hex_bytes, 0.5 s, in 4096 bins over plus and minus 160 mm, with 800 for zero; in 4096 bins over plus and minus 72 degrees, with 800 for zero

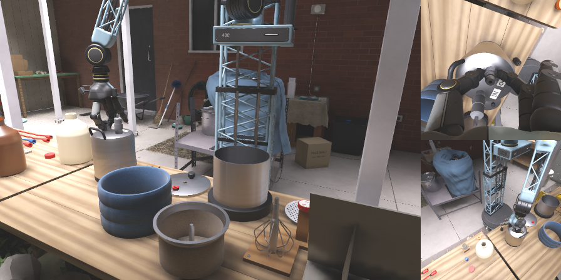R -433 282 1139, 0 100 0, 25 0 97, 23, tips 0 -25 176, 30 108 170, 0 22 177, -30 108 170. Camera 507, 0 29 96, 100 -1 0

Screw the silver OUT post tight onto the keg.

7E67F57FF7FD7FEDDCF188007AB8178007E480580086A8208007E880F
